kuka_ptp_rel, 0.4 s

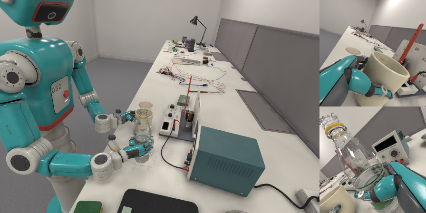R joints 16 14 -8 83 105 -43 -1, 402 -52 99, 8 100 -2, 100 -8 5, 52, tips 14 0 82, 13 63 82, 3 62 83, -8 63 80, -19 69 67. L joints 13 9 -50 95 -72 -93 170, 358 106 65, 98 9 -19, 8 -100 -4, 63, tips 11 7 81, 13 -70 81, 2 -69 83, -9 -68 81, -18 -69 67. Torso joints 298. Camera 483 -479 493, -6 85 -52, 99 12 8

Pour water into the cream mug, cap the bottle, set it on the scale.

R: PTP_REL {A1 0.00, A2 -0.15, A3 0.08, A4 -0.37, A5 0.16, A6 -0.15, A7 -0.42}
R: GRIP(37.1)
L: PTP_REL {A1 -4.67, A2 -4.81, A3 6.85, A4 -3.19, A5 -8.27, A6 7.19, A7 2.27}
L: GRIP(52.6)
L: SET_thumb({thumb_x -1.5, thumb_y -0.2, thumb_z 0.1})
SET_torso({t1 1.1})
